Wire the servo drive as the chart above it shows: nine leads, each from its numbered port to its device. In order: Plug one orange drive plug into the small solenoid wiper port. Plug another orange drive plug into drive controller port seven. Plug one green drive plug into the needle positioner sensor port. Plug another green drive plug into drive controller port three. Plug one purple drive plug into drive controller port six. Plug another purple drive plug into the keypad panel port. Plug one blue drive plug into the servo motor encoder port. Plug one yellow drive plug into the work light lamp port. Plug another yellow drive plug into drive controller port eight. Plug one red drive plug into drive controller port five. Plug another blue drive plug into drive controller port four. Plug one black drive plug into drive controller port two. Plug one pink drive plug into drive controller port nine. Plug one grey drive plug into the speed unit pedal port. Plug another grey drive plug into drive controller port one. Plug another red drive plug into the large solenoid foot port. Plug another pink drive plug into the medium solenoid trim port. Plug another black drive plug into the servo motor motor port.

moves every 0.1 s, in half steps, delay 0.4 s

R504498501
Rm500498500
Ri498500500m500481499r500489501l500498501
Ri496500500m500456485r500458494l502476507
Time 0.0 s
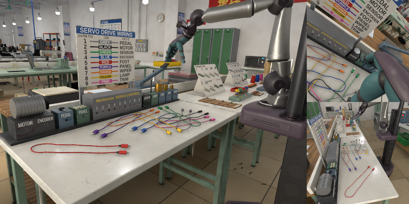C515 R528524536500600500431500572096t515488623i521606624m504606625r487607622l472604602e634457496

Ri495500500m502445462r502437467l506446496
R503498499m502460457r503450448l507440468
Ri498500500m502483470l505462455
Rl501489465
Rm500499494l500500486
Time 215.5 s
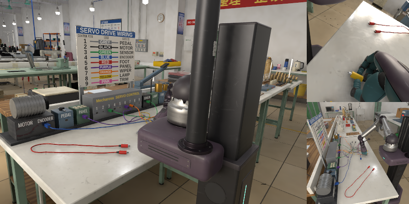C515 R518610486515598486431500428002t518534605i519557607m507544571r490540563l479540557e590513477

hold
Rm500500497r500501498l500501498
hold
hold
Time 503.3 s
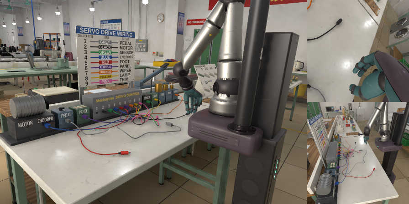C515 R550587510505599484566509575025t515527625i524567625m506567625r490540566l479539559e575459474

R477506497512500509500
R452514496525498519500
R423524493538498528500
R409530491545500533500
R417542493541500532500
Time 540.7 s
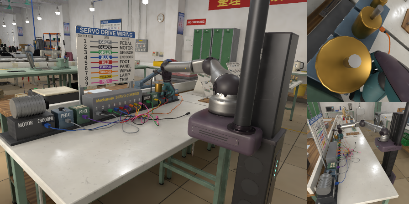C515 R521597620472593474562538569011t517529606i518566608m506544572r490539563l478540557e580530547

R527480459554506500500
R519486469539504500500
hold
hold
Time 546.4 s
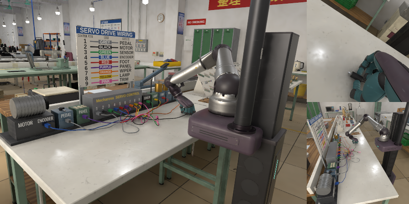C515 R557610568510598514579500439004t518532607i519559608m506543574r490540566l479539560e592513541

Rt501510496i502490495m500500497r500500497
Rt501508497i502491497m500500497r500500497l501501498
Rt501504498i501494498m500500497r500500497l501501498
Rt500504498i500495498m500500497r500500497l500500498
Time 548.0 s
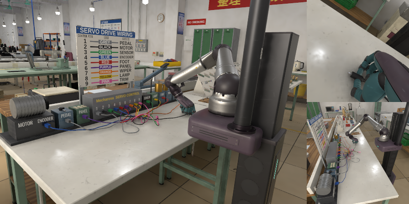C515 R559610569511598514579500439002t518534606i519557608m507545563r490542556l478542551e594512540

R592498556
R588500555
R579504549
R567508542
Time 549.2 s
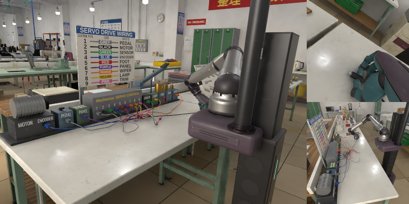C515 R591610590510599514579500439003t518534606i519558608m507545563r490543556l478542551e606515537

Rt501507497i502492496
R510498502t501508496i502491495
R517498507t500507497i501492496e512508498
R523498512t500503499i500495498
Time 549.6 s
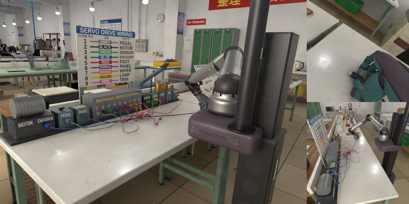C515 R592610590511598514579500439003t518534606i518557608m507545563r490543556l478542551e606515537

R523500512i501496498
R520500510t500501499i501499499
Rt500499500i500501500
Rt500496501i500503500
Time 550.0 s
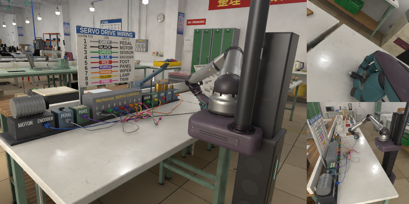C515 R593610591511599514579500439002t518534606i518557608m507545563r490543556l478542551e608516537

Rt500494501i500504500
R501500498t499491500i499510500m500499505r500498504l501498503
Rt499491500i498511499m500499506r500499503l500499503
Rt499492500m500500506r500498506l501498505
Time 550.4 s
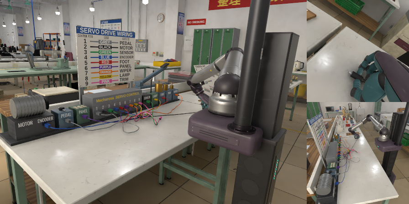C515 R596610592511599514579500439004t518533606i519559608m507545563r490543556l478542551e608516537

Rt499495501i499504500m500500506l500499503
Rt499500500i500498500m500499506r500499506l501499505
Rt500507500i501493499m500499502r500500502l500500502
Rt501511498i502489497m500500497r500501498l501501499
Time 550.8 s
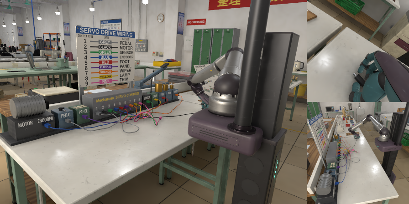C515 R596610593511598514579500439016t517525606i518568607m507544567r490541558l478540553e608516537

Rt501511497i502491496m500500497r500500497
Rt501508498i501494498m500500497r500500497l501501498
Rt499494502i498507503m500500504r500500502l500500502
Rt499491503i498509505r500500502l500500502
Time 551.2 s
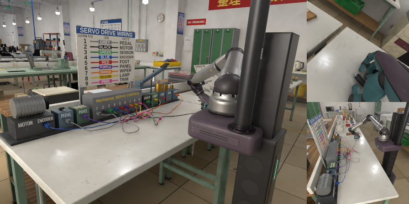C515 R596611593510599514579500439015t517525606i517566606m507543573r490540564l479539558e608516537

Rt499491503i498509504m500500503
R499498497i499503501m500500501r500500502l500500501
Rr500500502
Ri500501500r500500502l500499501
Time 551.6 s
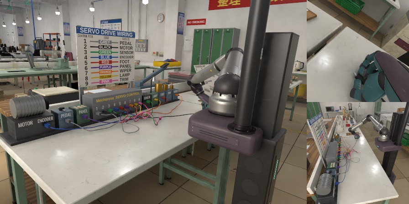C515 R596611593510599514579500439005t518532604i518562605m507543570r490541562l479540556e608516537

hold
Rl500499501
Rt500499500
Ri500499500
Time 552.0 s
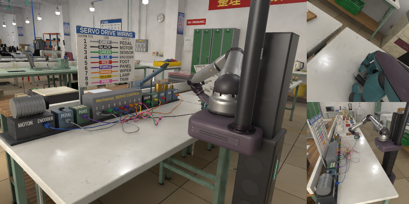C515 R596610593511598514579500439016t517525607i517569608m507543574r490540565l479540558e608516537

R499488497
R500468496t500500501
R493440491t500501500
R481412484500496500500
R457400468500494500500
R432402449500490500500
R409424431500486500500
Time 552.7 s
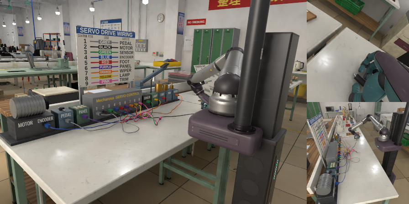C515 R596608592510599514579500439016t517524607i517568608m507543574r490540566l478539559e608513536

R391452418500482500500e471452482
R379478410500480500500e464468492
R374492406500480500500e457478500
R372496406500480500500e448484507
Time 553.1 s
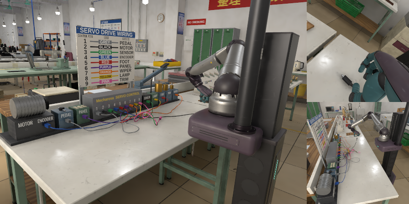C515 R588593587510598514581500442016t517525606i517568608m507543574r490540566l478539559e606502531

R373498404499480502500
R373498404497480501500
R374498405497480501500
R374498405500480500500
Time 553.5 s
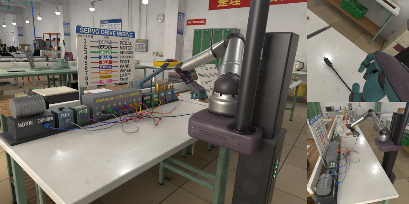C515 R568589573508598516587500451016t517525606i517568608m507543574r490540566l478539559e599497530

R374498406500480500500e412508516
R374502406500480500500e407516517
R376506407499480502500e401522516
R386522413499480502500e397530515
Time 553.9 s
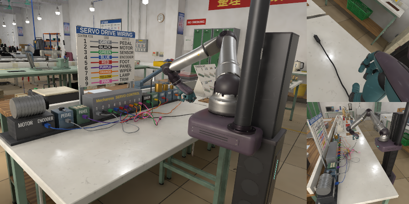C515 R550588559507598516592500461016t517525606i517568608m507543574r490540566l478539559e591496532

R399544423499482502500
R419560439500486500500
R441566455500490500500
R462554470
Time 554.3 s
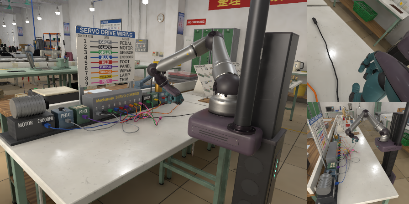C515 R526589542505598517596500473016t517525606i517568608m507543574r490540566l478539559e571499535

R481534482
hold
R499504497
hold
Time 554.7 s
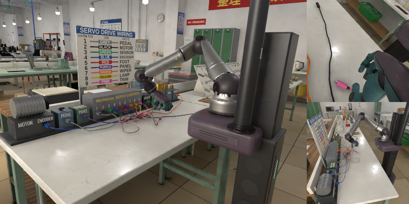C515 R514597533504598517598500480016t517525606i517568608m507543574r490540566l478539559e560504536

hold
hold
hold
R502500501
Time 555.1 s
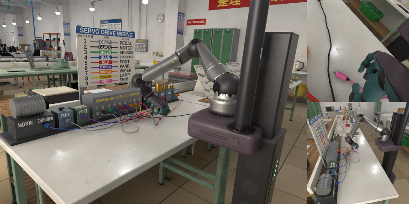C515 R511602531503598517598500481016t517525606i517568608m507543574r490540566l478539559e556507537

R504500501
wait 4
R504510517
R506524533503502499500
R508534540
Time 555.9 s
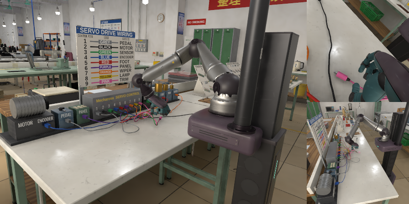C515 R511602531503598517598500481016t517525606i517568608m507543574r490540566l478539559e556507537

R506538533504502500500
R504536521
R503530510502500501500
R502520505
hold
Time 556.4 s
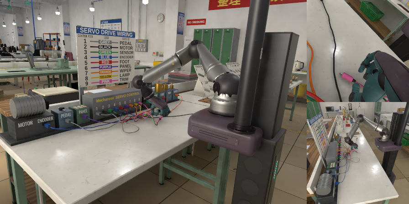C515 R512605536504598518598500480016t517525606i517568608m507543574r490540566l478539559e556509538

hold
Rt501505500i501495500
hold
Ri500495500
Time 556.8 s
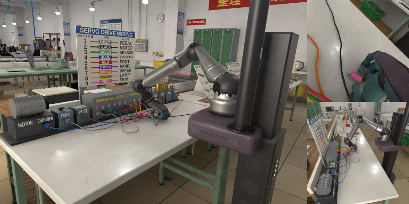C515 R512610538504598519598500480016t517525606i517568608m507543574r490540566l478539559e555513539

Rt500502500i500495500
Ri501495500
Rt500502500i501495500
Rt500503500i501495500
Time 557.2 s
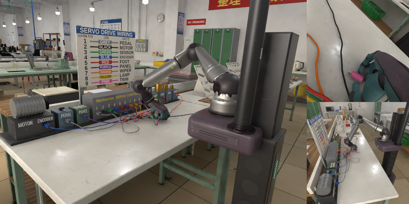C515 R512610539503598519598500480011t518528606i518565608m507543574r490540566l478539559e555513539

Rt500504500i500495500
Rt500501499i500499499
Rt501505497i501495496m500500498r500500498l501500498
Rt501509495i502492494m500500497r500500497
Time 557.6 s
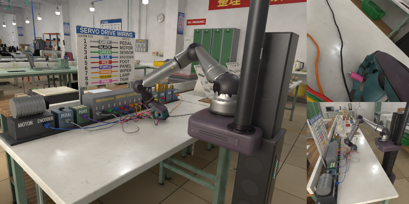C515 R512610539503598519598500480005t518531606i519559608m507543574r490540566l478539559e555513539

Rt501510496i502491495m500500497l501501497
Rt500508497i501491496m500500497r500500497
Rt500504499i500494498m500500497r500500497l501500498
Rt500503499i500495498m500500497l500500498
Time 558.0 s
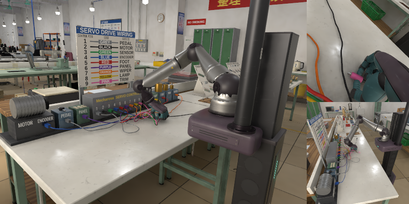C515 R512611539503598519598500480002t518533606i519557607m507543573r490540565l479539558e555513539

Rm500500497r500500497l500500498
Rm500500497l500500498
Rm500500497r500501497l500501498
hold
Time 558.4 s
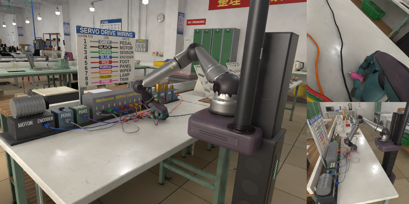C515 R512611539503598519598500480002t518534606i518557607m507543569r490540561l479540556e555513539

Rm500501498l500501498
Rm500501498r499501499
R504490501
R510472506500498500500
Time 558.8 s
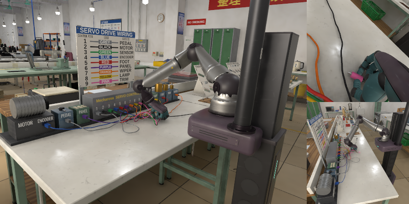C515 R512610539503598519598500480002t518534606i518557608m507543565r490541558l479540553e555513539

R526462521499496502500m500501499r500501499l500501499e538476498
R550466542500490504500e563472499
R571476561500488504500
R581482571500486506500
R584484575500484506500
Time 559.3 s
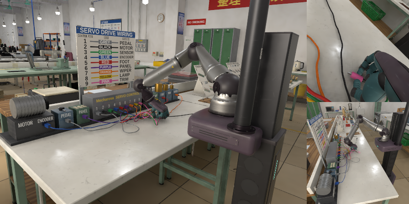C515 R513608539503598519598500481002t518534606i518558608m507544563r490542557l478541551e556512539

R584486575500484506500
R584484577501482507500
R581484582501478507500e588478484
R576480591501472509500
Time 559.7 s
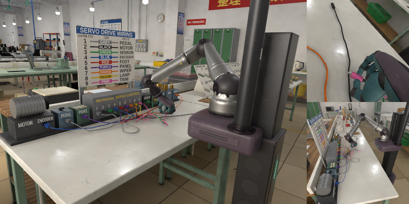C515 R525604551498598519599504488003t518534606i518557608m507545562r490542556l478542551e571505538

R570476599499466513500
R559472610496458516500r500501500
R549468619495450517500t500505498i501493497
R541466624494444519500t500506497i502492496
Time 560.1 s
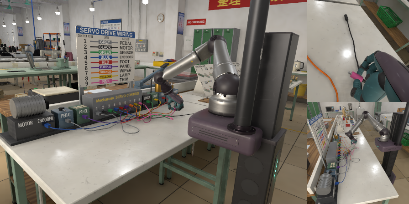C515 R537602562493598518600508498003t518534606i518557608m507545562r490542556l478542551e582502536

R535466628494440521500t500507496
R532466629491440522500t500508495i502491495e570538498
R532468631489440522500t500509495i501490494e559554509
R527478625489446517500i501489494e538566519
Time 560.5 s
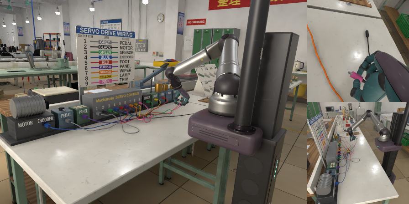C515 R546597583479597511595518526003t518533606i519557608m507545562r490543556l478542551e599500532

R520496616490454513500t501509495
R511514601493464512500
R506526587494472509500
R503526562498482506500
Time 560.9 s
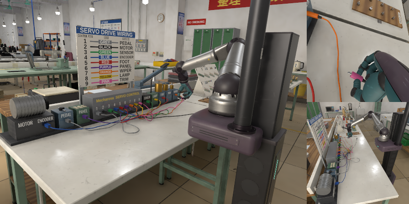C515 R550592602467594497581530550002t518534606i518557608m507545562r490543556l478542550e608504532

R501516535499490502500t500508496i502491495
Rt499504498i501494497
Rt499503498i501495497
hold
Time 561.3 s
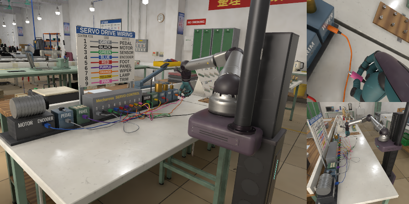C515 R552595619463592484566538565002t518534606i518557608m507545562r490543556l478542550e607519538

R501500498
Rt499503498
hold
R500498496
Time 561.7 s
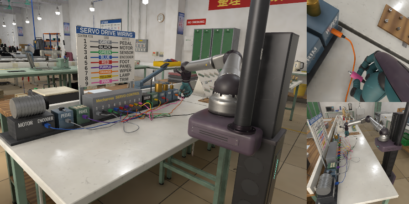C515 R552596621463592484565538566003t518534606i518557608m507545562r490543556l478542550e606520539

hold
hold
hold
hold
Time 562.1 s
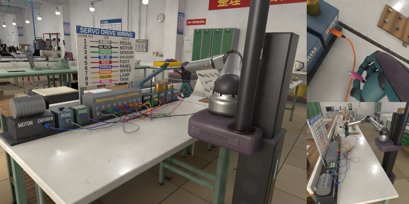C515 R552596621463592484565538566003t518534606i518557608m507545562r490543556l478542550e606520539

hold
hold
hold
hold
hold
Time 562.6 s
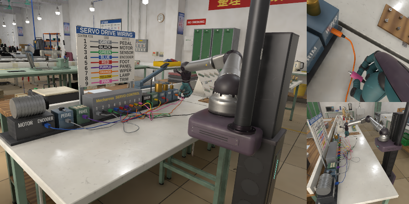C515 R552596621463592484565538566003t518534606i518557608m507545562r490543556l478542550e606520539

hold
hold
hold
hold
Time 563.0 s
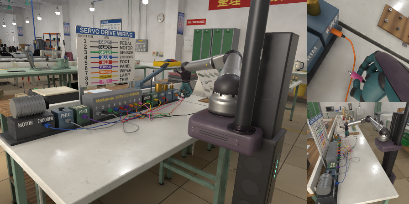C515 R552596621463592484565538566003t518534606i518557608m507545562r490543556l478542550e606520539

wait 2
R475504518501490503500
R451510541501480503500
R431514559501474503500
R427514563503474503500
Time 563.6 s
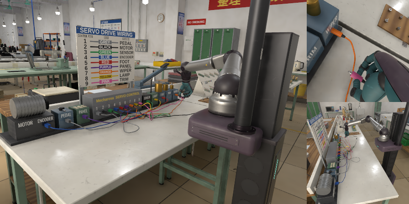C515 R552596621463592484565538566003t518534606i518557608m507545562r490543556l478542550e606520539

R439510551504482501500
R455504536t498504498i501494497
R472500521502496501500t498503498
R484498513
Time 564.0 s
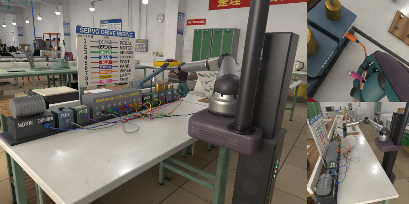C515 R544598628464591480558538572003t518534606i518557608m507545562r490543556l478542550e600525543

R488500508
R491498507
R492498503t499504498
Rt500505497i502492496
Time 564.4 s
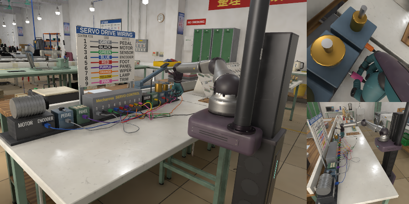C515 R537599634465591479553538576003t518534606i518557608m507545562r490543556l478542550e589531546

Rt501506497
Rt501507496i502491495
Rt501508495i502490494
Rt501509495i501489493
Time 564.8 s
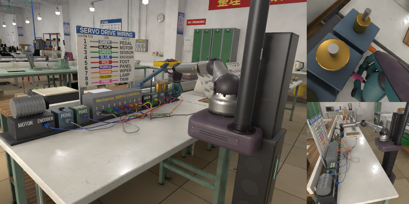C515 R536599635464591479553538576003t516534606i518557608m507545562r490543556l478542550e586532547

hold
Ri501489494
hold
hold
